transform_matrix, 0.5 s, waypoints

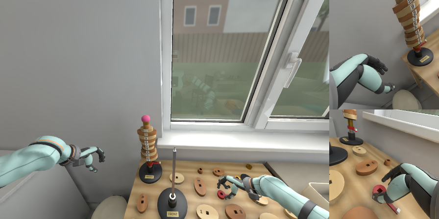R 484 -257 34, -19 48 -85, 93 36 0, 22, tips 13 15 105, 13 62 105, 5 36 61. L 461 299 224, 0 -21 -98, -100 -1 0, 34, tips 13 -16 104, 18 -63 105, 4 -63 105. Base. Head 3 18. Camera 162 5 629, 90 5 -43, 5 -100 -1
right matrix: -0.310 0.932 -0.187 0.484 0.796 0.362 0.485 -0.257 0.519 0.002 -0.854 0.034; gripper: 0.022; thumb: 0.013 0.015 0.105; index: 0.013 0.062 0.105; middle: 0.005 0.036 0.061
left matrix: 0.009 -1.000 -0.002 0.461 -0.978 -0.008 -0.206 0.299 0.206 0.003 -0.978 0.224; gripper: 0.034; thumb: 0.013 -0.016 0.104; index: 0.018 -0.063 0.105; middle: 0.004 -0.063 0.105
base: 0.000 0.000 0.000
head: 0.052 0.309

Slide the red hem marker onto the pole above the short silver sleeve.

right matrix: -0.310 0.932 -0.186 0.484 0.796 0.362 0.485 -0.257 0.519 0.002 -0.855 0.017; gripper: 0.030; thumb: 0.013 0.012 0.105; index: 0.013 0.067 0.106; middle: 0.005 0.036 0.063
left matrix: 0.009 -1.000 -0.002 0.461 -0.978 -0.008 -0.207 0.299 0.207 0.003 -0.978 0.224; gripper: 0.033; index: 0.018 -0.062 0.105
head: 0.052 0.308
